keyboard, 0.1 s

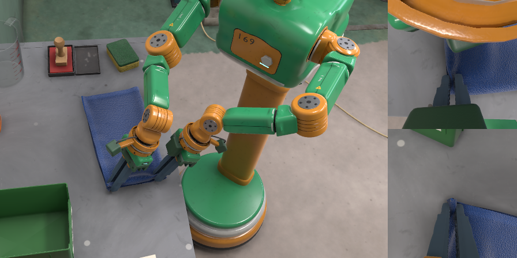R -77 1011 548, -40 89 -23, -51 -1 86, 7. L 30 1011 582, -47 88 -13, -28 -1 96, 7. Camera 1910, 9 81 58, 99 -11 0

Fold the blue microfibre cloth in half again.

R> x2 L> x6
